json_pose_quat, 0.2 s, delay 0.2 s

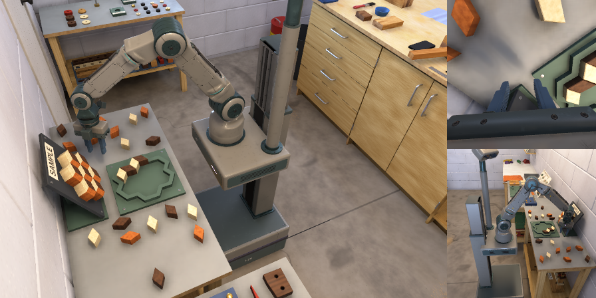R 571 -41 80, 6 10 -99, -83 56 0, 42. Base. Camera 531 964 993, -31 -64 -71, -91 42 2
{"arm": {"position": [0.571, -0.041, 0.080], "rotation": [0.050, -0.467, 0.882, 0.028], "gripper": 0.042}, "base": [0.000, 0.000, 0.000]}

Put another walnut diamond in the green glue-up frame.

{"arm": {"position": [0.613, -0.132, 0.080], "rotation": [0.090, -0.441, 0.892, 0.046]}}
